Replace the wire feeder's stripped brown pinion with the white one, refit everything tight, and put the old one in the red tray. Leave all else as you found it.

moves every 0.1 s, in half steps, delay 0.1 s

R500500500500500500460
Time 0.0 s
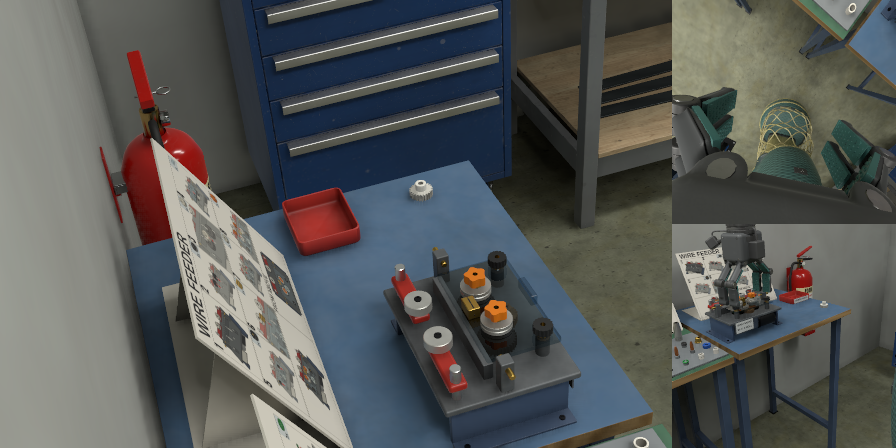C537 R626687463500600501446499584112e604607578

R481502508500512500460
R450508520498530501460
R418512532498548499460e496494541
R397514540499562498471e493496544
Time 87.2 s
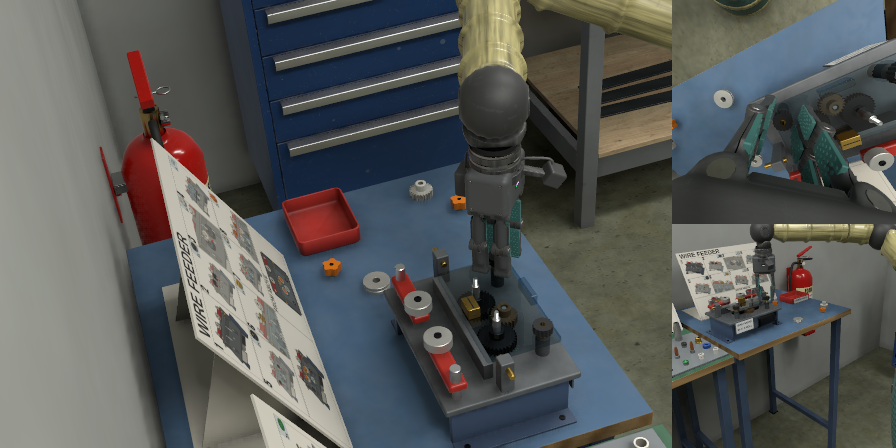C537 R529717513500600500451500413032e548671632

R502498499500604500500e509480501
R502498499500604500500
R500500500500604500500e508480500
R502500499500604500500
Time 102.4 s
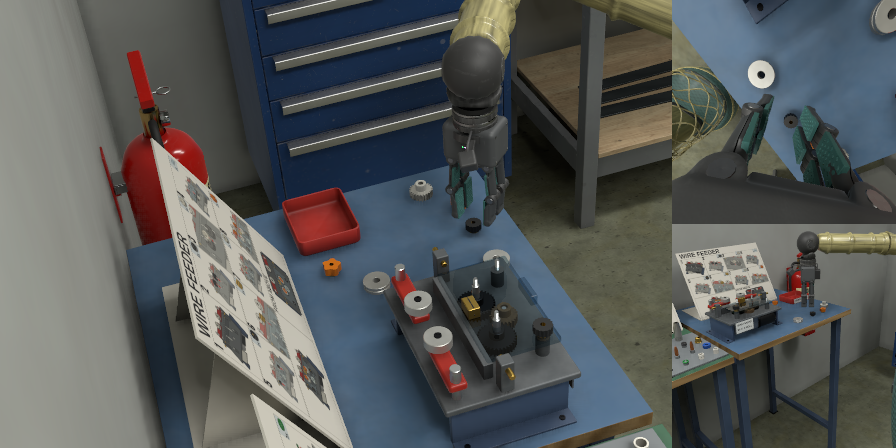C537 R528730557500600500418500558038e561684673

R515422405500594500500e484426413
R518424400500598500500e488424407
R517436392500598500500e493424402
R517460386498594501500e494432397
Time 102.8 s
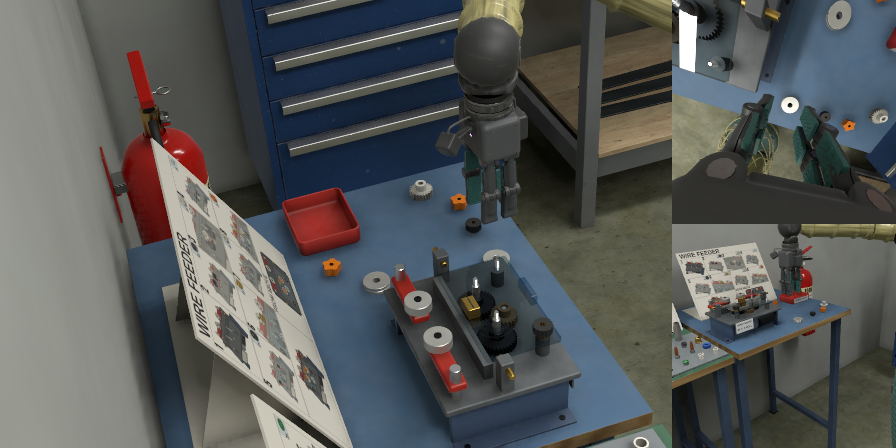C537 R531713537500600500476500597038e557668654

R517482380498594501500e496440392
R518496375500596500500e500444385
R519500373500598500500e505448381
R521500372498598501500e511452379
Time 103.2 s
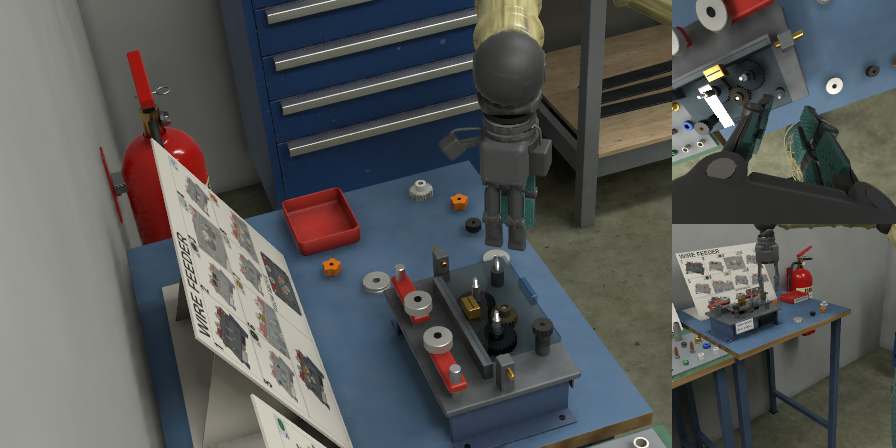C537 R535707511500600501546499589038e556653629

R520502375498596501500e517456380
R515514393498584501500e518468396
R511524419499568502500e514480423
R504518459499540502500
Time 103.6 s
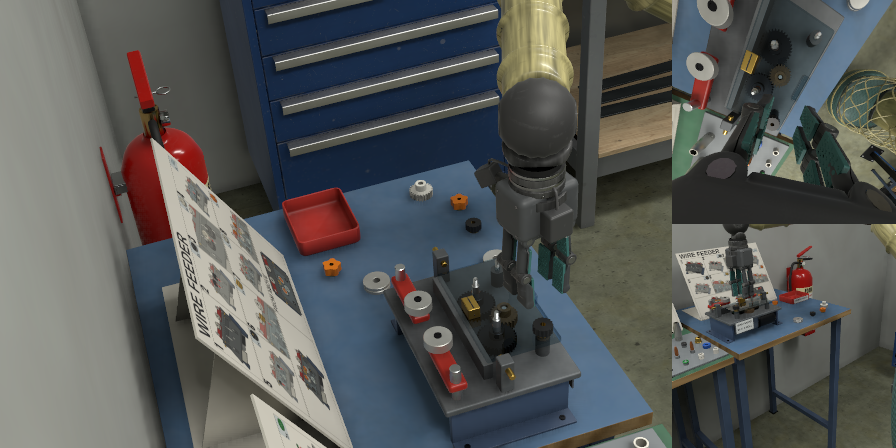C537 R539708485501600501592499539038e559644603

R500506487
hold
hold
hold
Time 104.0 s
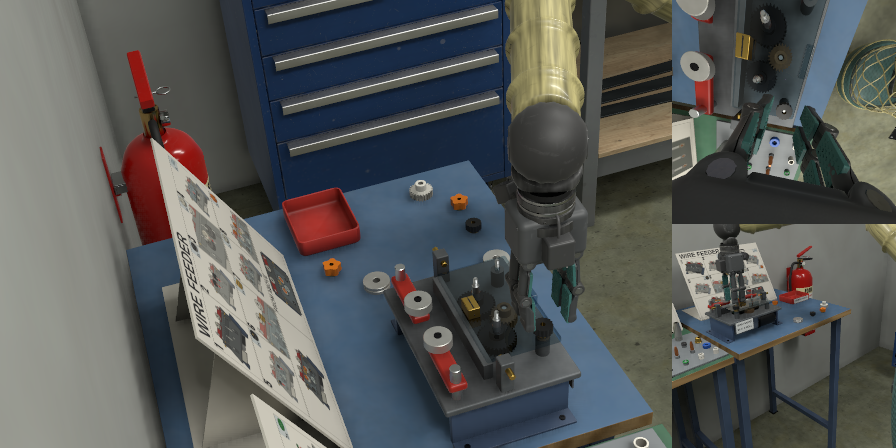C537 R539711480500600501597500522038e560643598

hold
R501500502
R501500502
hold
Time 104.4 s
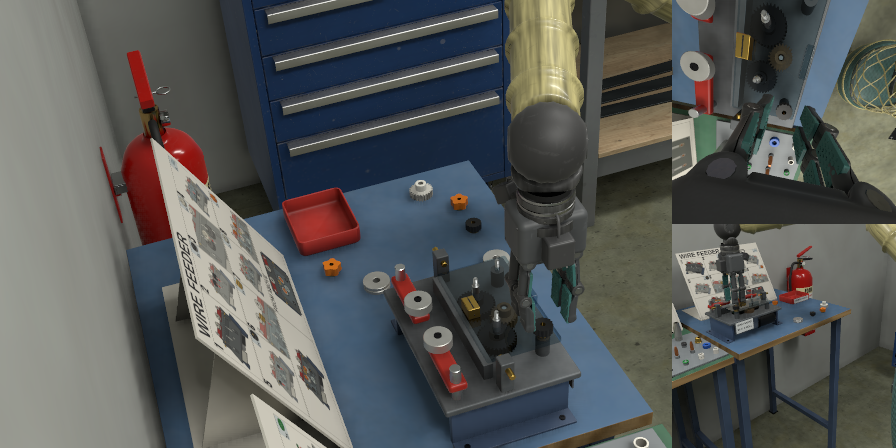C537 R539711480500600500597500523038e560643598

hold
R500516500
R500532500
R498536501
R500530500498500501462e490516503
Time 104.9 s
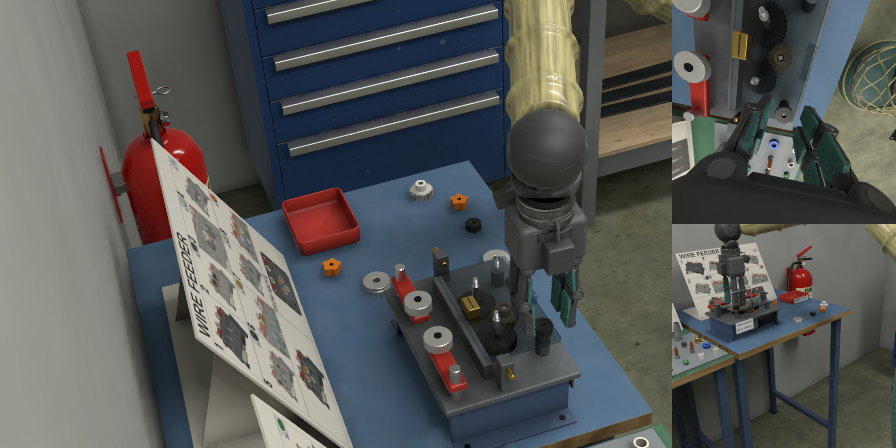C537 R539714480500600500597500523038e560644598

R502516501
hold
hold
hold
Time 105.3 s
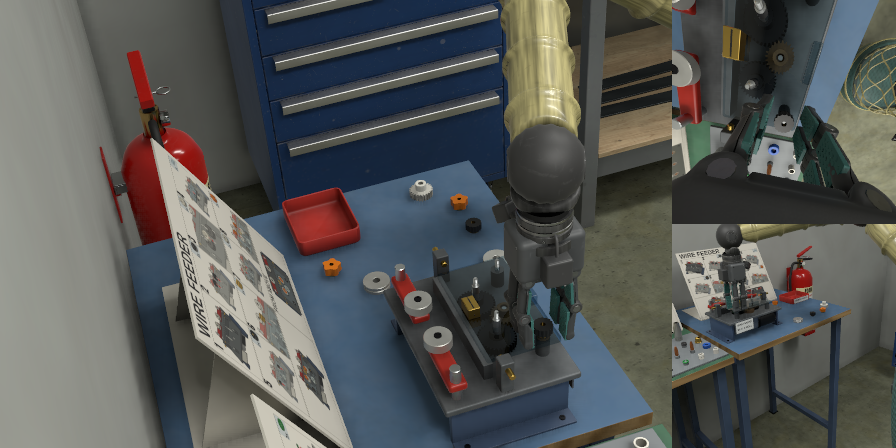C537 R539718480500600500597501523038e559646599

hold
hold
hold
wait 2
R500500500500454500500
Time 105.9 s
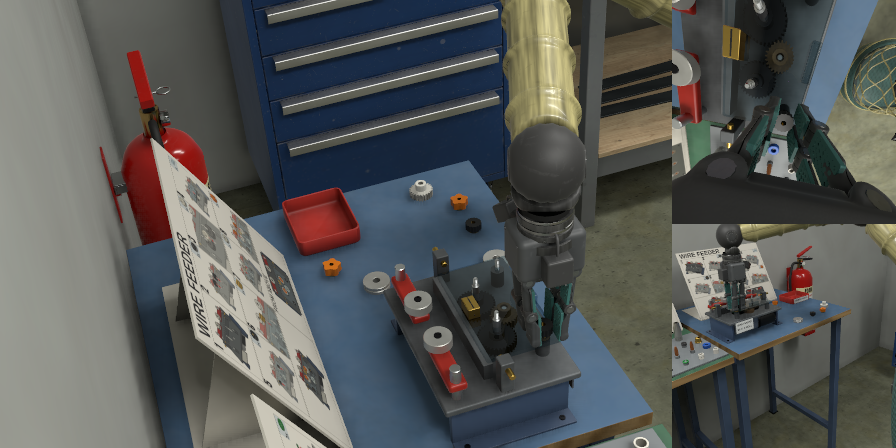C537 R539718480500600500597501523021e559646599

R500500500500408500500e478534505
R500500500502392499500e473542506
R500500500500392500500
R502500499500392500500e478536505
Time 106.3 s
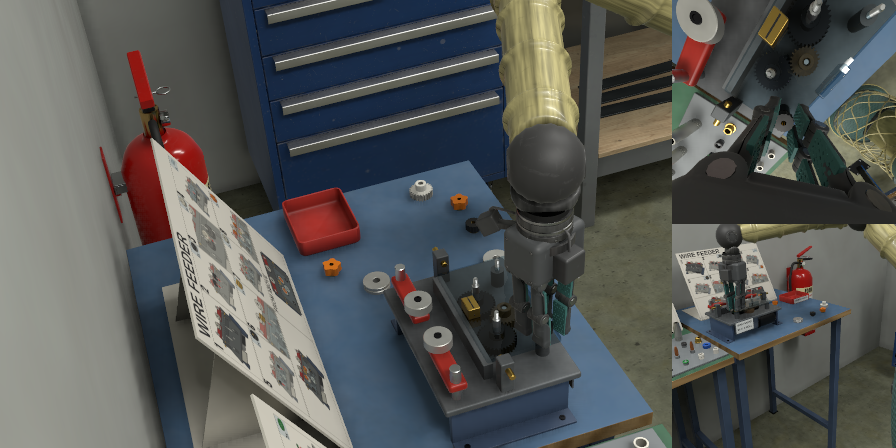C537 R539718480500600500572500569021e555651600

R502500501500394500500e478540505
R502500501500394500500
R502500501500394500500e484534503
R502500501500394500500e482538501
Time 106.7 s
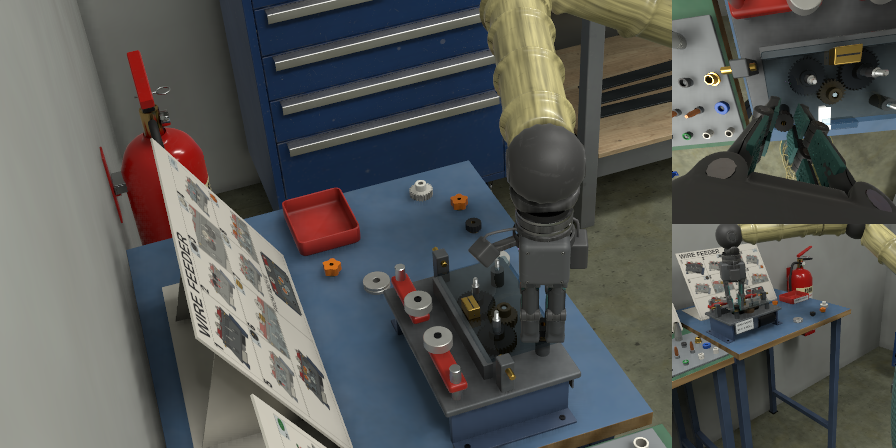C537 R539718480500600500501500600021e551658600

R501500504500394500500
R501500504500394500500e485530500
R501500504502394499500e485534500
R501500504502394499500
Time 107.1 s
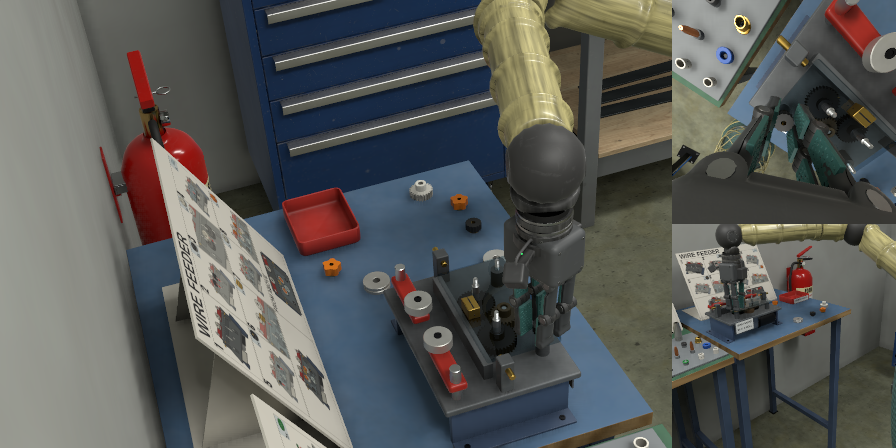C537 R539718480500600499429500571021e548665601

R501500504500394500500e489528499
R501500504500394500500e487530500
R501500504501394502500e489528499
R499500504501394502500
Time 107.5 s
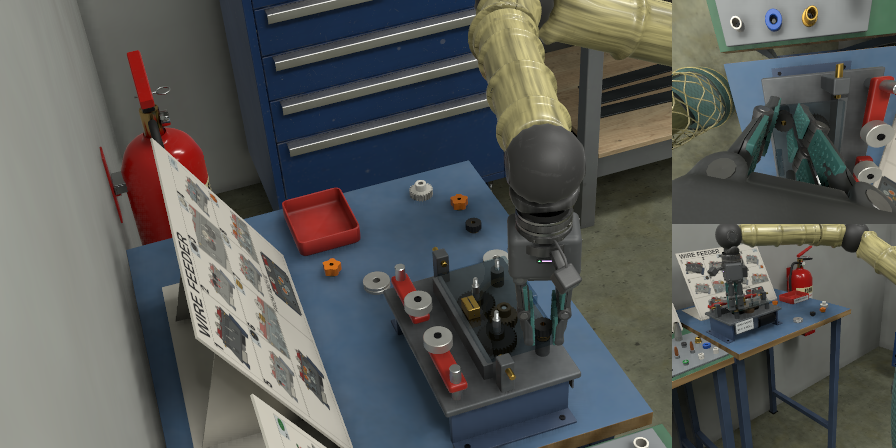C537 R539718480500600499400500499021e546671600

R499500504501394502500e491524499
R499500504501394502500
R499500504501394502500e492526500
R499500504501394502500
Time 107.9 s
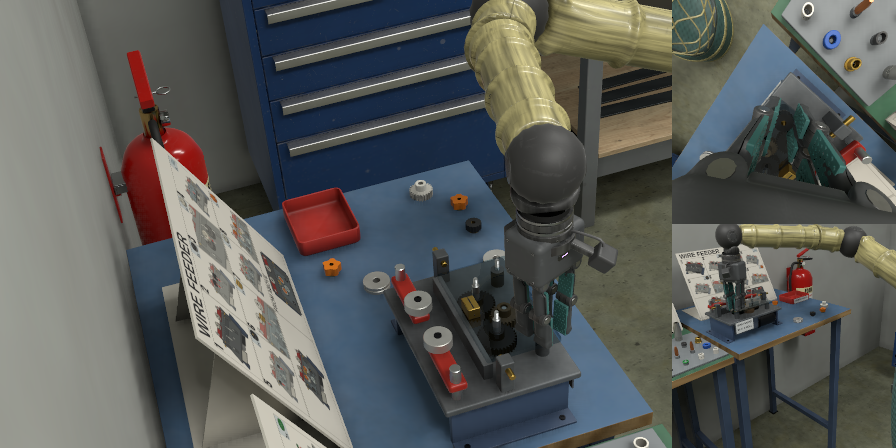C537 R540718480500600499431500428021e544675600

R499500504500394500500e493524498
R499500504501394502500
R499500504501396502500e493522498
R499500502500394500500
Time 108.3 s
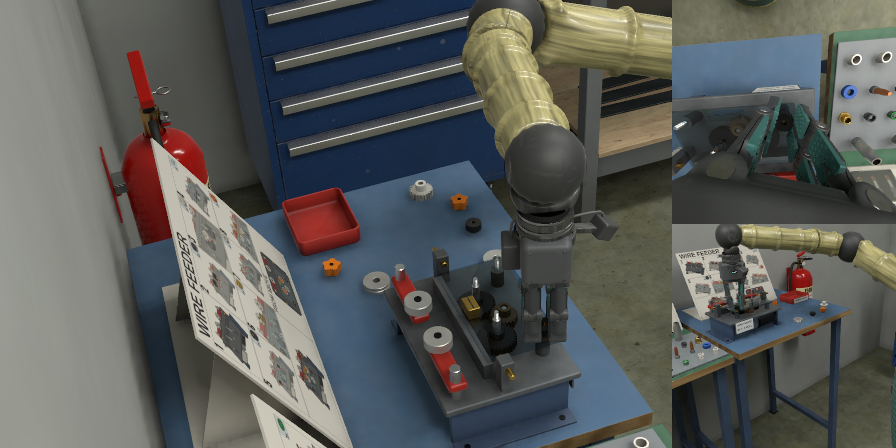C537 R540718480500600500503500400021e542680599

R499500502500394500500e494520495
R499500502500396500500e495522497
R499500502500398500500e495522497
R499500502500418500500
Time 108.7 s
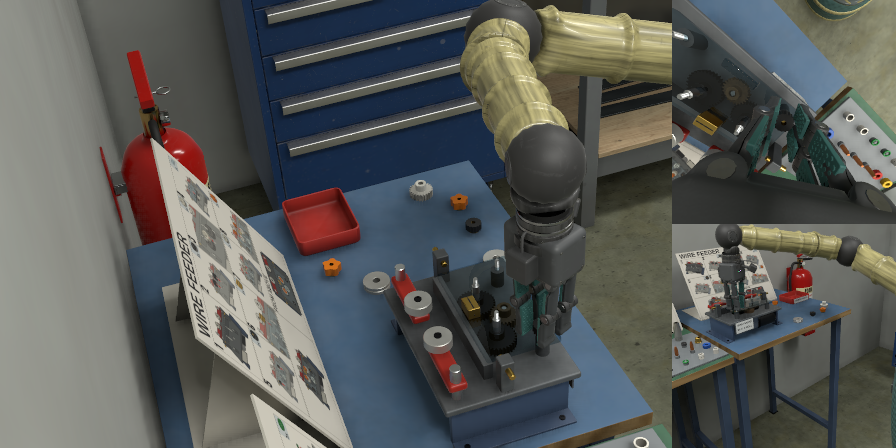C537 R540718480500600500573500431021e541684598

R499500502500456500500
hold
hold
R500500500500500500500
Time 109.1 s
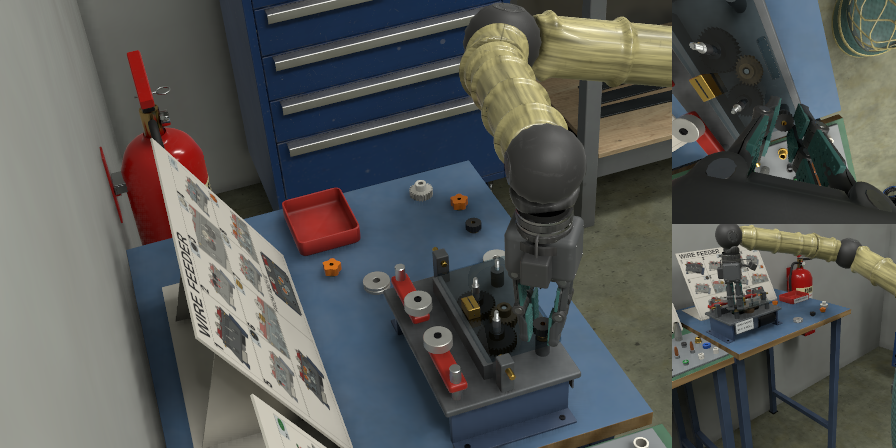C537 R539718480500600500593500464021e541686598

hold
hold
hold
R500500500500500500500
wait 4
R500500500500540500511
R501500502500576500500e503486503
R501500502500592500500e503486503
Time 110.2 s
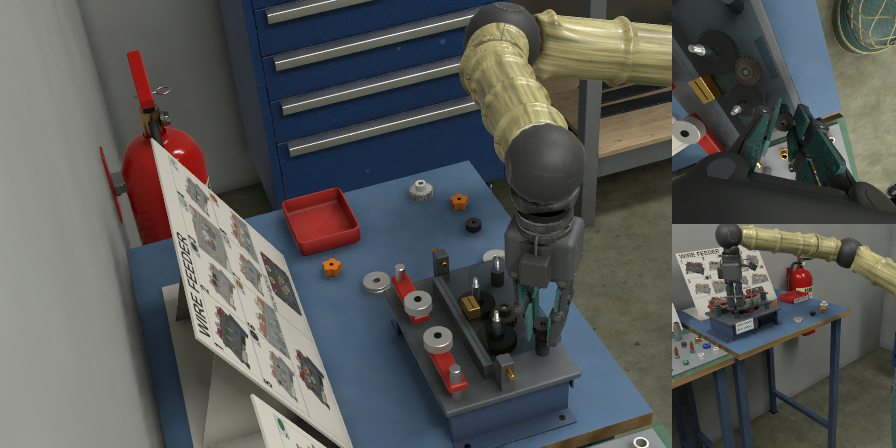C537 R539718480500600500589500454024e541685598

R500500500500596500500e503486503
R500498500500602500500e505482503
R500498500500604500500e506482505
R500498500500604500500
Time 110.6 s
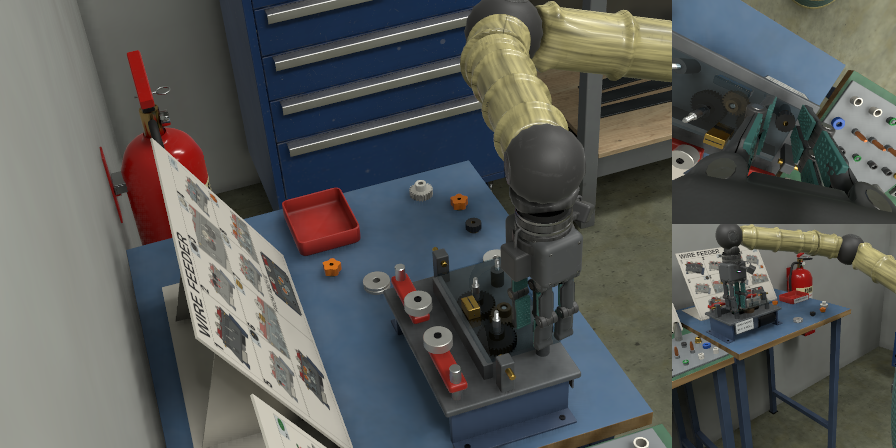C537 R539718480500600500537500407032e542682599

R502500499500604500500e505480503
R502498499500604500500
R500500500500604500500e505484503
R500498500500604500500
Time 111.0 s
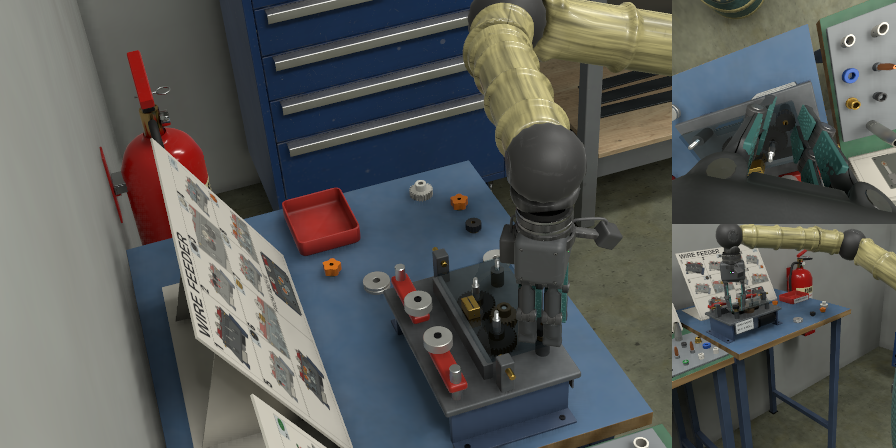C537 R539718480500600500460500408032e543677600

R502500499500604500500e507480502
R502498499500604500500
R500500500500604500500e509476501
R500498500500606500500e509478501
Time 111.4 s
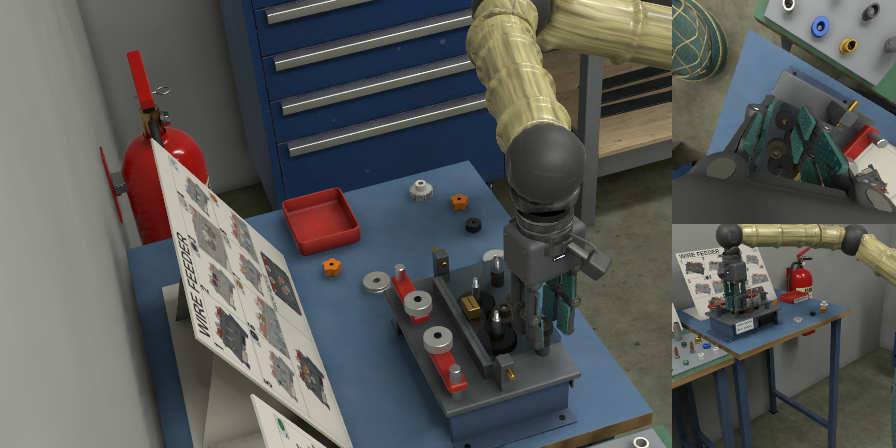C537 R539718480500600500407500462032e545672600

R499500498500604500500
R501498498500602500500e511474501
R502498499500604500500
R501500502500604500500e511474503
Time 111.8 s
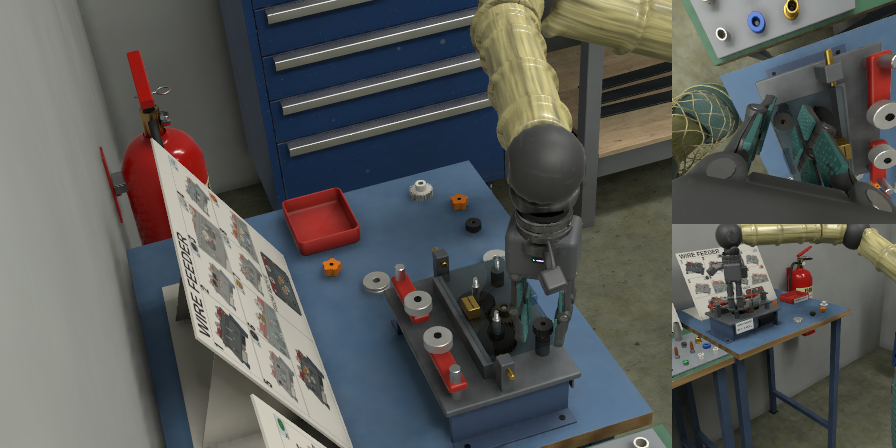C537 R539718480500600500408500539032e547667600

R500498500499604498500
R500498500499604498500e513474500
R502498499500606500500e513474500
R502500499500608500500
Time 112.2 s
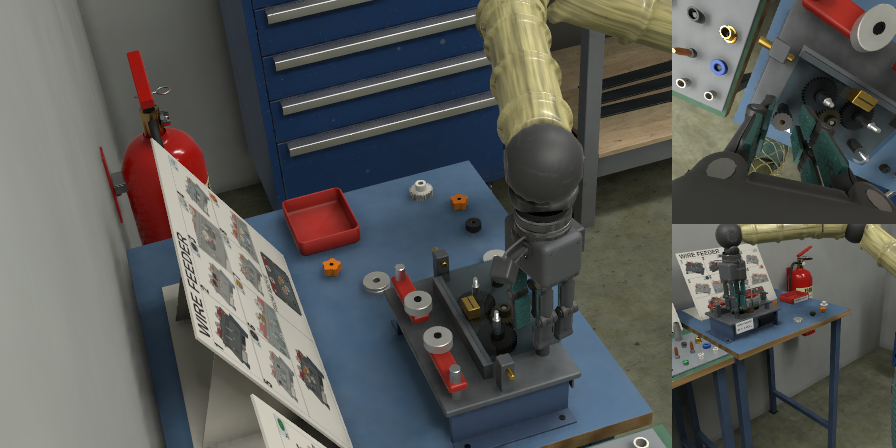C537 R539718480500600500462500593032e550661601

R502500499500608500500e516468497
R500498500500608500500
R500500500500608500500e520466496
R500498500500610500500e520466496
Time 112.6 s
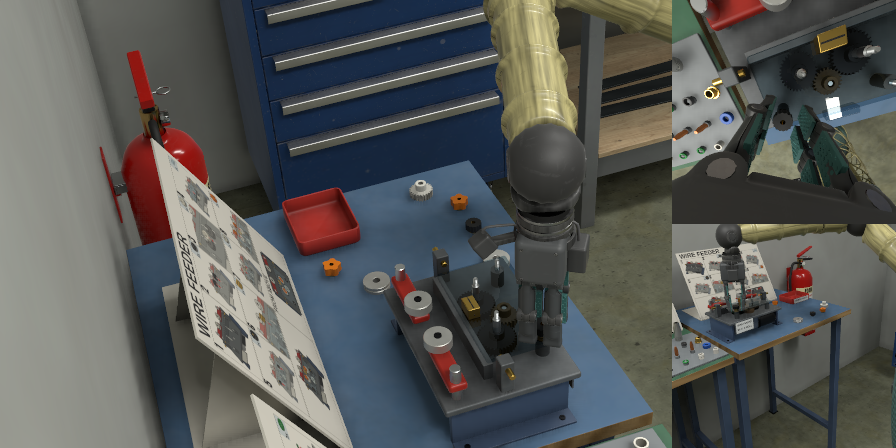C537 R539718480500600500541500591032e554653600

R502498499500576500468
R499498498500490500500e498504501
R500500500500422500500e483530505
R501500502500394500500
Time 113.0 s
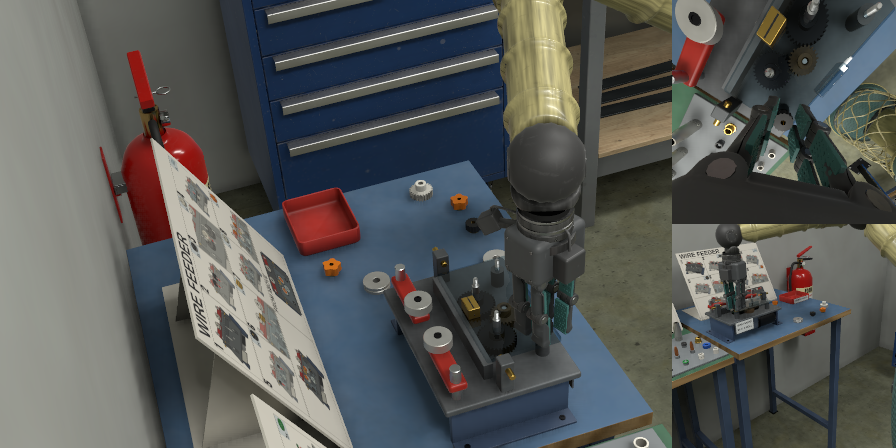C537 R539718480500600500575500566021e556650599

R502500501500388500500e479536506
R502500501500388500500e477540507
R502500501500390500500e480538504
R502500501500390500500
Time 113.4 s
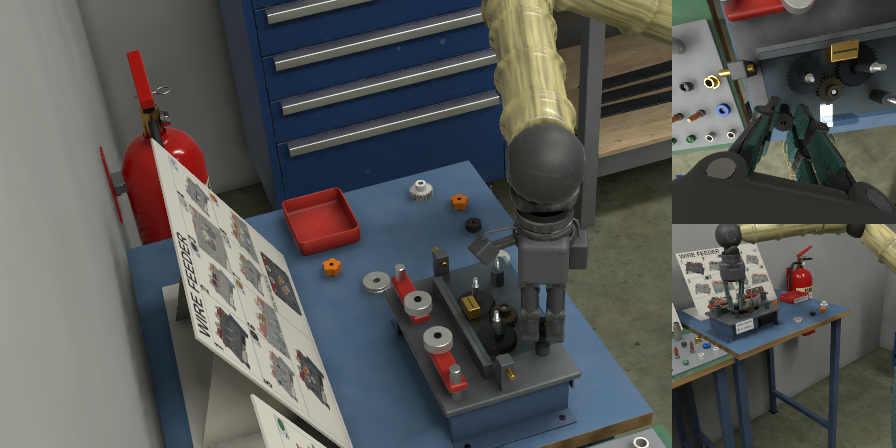C537 R539718480500600500506500600021e552657600

R502500501500392500500e485534505
R502500501500394500500
R501500502500394500500e485534505
R501500504500394500500
